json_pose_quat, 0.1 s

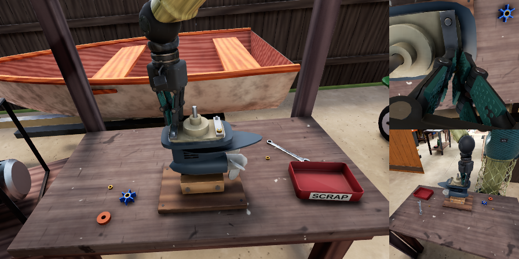R 714 -156 257, 0 0 -100, 19 98 0, 8. Base. Camera 236 -331 553, 80 20 -56, 20 -98 -7
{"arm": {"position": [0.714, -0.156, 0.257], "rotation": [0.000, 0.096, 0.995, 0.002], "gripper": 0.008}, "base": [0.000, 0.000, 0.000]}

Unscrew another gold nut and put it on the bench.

{"arm": {"position": [0.715, -0.156, 0.257], "rotation": [0.000, 0.101, 0.995, 0.002], "gripper": 0.019}}
